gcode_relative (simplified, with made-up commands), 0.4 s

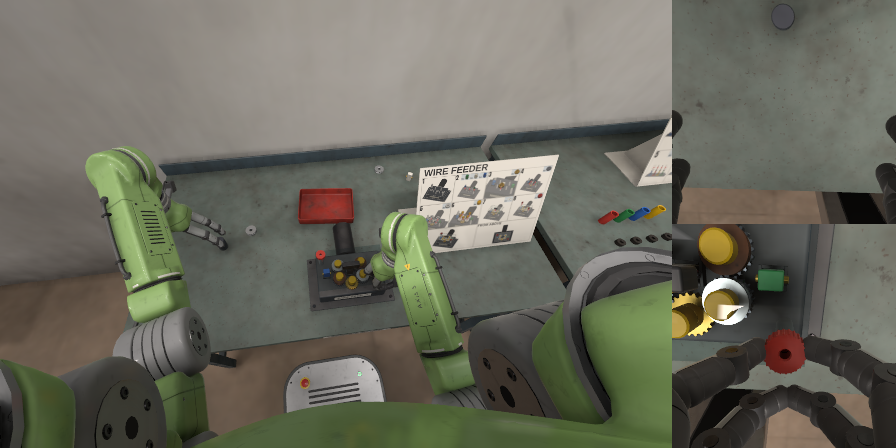R 332 -175 126, 0 0 -100, 7 -100 0, 19, tips 18 -16 145, 18 18 146, -18 6 145, -18 -2 145. L 468 310 224, 0 0 -100, 0 -100 0, 126, tips 18 74 147, 18 -74 147, -18 -74 147, -18 74 147. Base. Head -8 58. Camera 102 -10 817, 52 -7 -85, -14 -99 0

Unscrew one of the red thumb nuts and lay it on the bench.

T1 G91 G1 X1.5 Y-5.0 Z0.4 A0.0 B0.0 C16.2 S3.6
T2 G91 G1 X-0.2 Y0.4 Z0.0
